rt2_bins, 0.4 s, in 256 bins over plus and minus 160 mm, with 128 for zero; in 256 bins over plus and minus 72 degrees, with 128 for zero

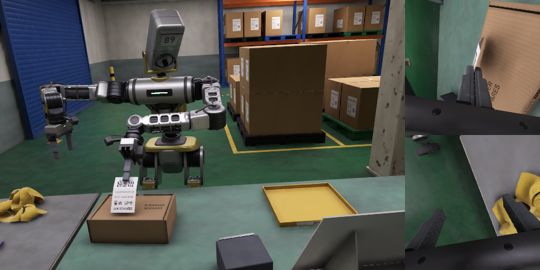R 334 -365 193, 0 0 -100, 100 -4 0, 88. L 561 -27 180, 77 0 -64, -64 0 -77, 0. Base. Camera 1398 310 587, -95 -9 -30, -8 100 -5

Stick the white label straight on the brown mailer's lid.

0 128 128 128 128 128 128 52 125 128 107 128 128 128 255 128 128 128
